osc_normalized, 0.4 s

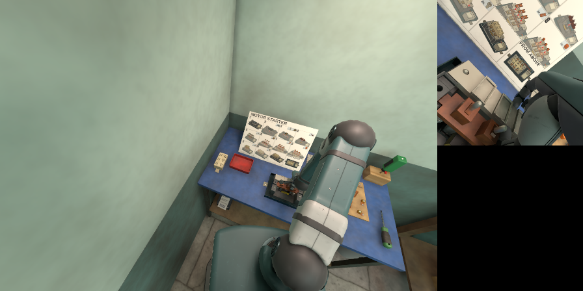R 483 -212 61, -6 -9 -99, 94 -33 -3, 20, tips 17 23 105, 17 71 108, 6 45 63. Base. Camera 16 180 956, 62 6 -78, 9 -100 0

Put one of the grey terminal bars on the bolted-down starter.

[0.002, 0.002, -0.012, 0.004, 0.004, 0.004, 0.90, 0.000, 0.000, 0.000, 0.000, 0.000, 0.000, 0.000, 0.000, 0.000, 0.000, 0.000, 0.000]
